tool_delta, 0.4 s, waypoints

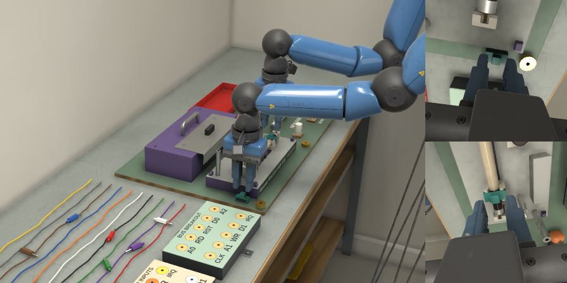R 175 756 1617, 0 100 0, -91 0 41, 26. L 93 811 1391, 0 100 1, 91 0 -42, 22. Base. Camera 873, 1 45 89, 100 -2 0

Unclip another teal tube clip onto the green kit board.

R500499523500500500500 L569509461500525500501 B500500500
